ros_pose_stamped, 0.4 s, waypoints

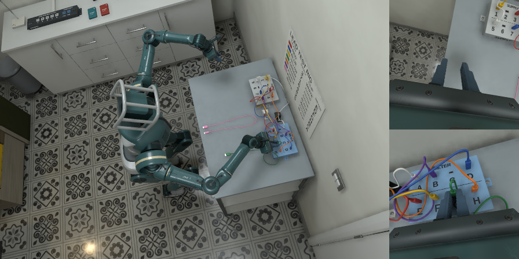R 709 -207 49, 73 1 -68, 0 -100 -1, 11. L 526 358 175, 44 -1 -90, 0 -100 1, 29. Base. Camera 405 -749 1699, -7 41 -91, 97 -19 -16
right_pose: {position: {x: 0.7093, y: -0.2069, z: 0.0491}, orientation: {x: -0.917, y: 0.000, z: -0.399, w: 0.005}}
right_gripper: {position: 0.0108}
left_pose: {position: {x: 0.5260, y: 0.3575, z: 0.1755}, orientation: {x: 0.974, y: -0.001, z: 0.228, w: 0.004}}
left_gripper: {position: 0.0288}
base: {forward: 0.0000, left: 0.0000, turn_left: 0.000}

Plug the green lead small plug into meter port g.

right_pose: {position: {x: 0.7094, y: -0.2068, z: 0.0511}, orientation: {x: -0.915, y: 0.000, z: -0.402, w: 0.005}}
right_gripper: {position: 0.0261}
left_pose: {position: {x: 0.5257, y: 0.3575, z: 0.1760}, orientation: {x: 0.973, y: -0.001, z: 0.229, w: 0.004}}
base: {forward: -0.0001, left: -0.0001, turn_left: 0.000}
